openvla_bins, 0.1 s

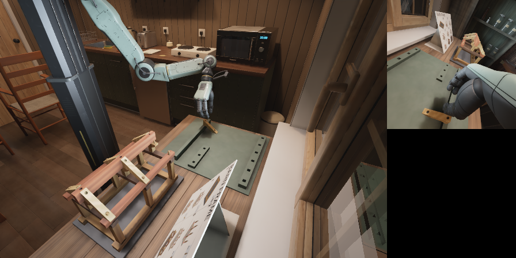R 79 -89 997, 18 85 50, -54 51 -67, 34, tips 19 29 149, 30 83 150, 8 83 150, -14 48 79. Base. Camera 594, -2 -82 -57

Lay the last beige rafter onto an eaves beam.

131 132 136 130 123 134 76 128 128 128 128 128 128 128 128 128 128 128 128 128 128 128
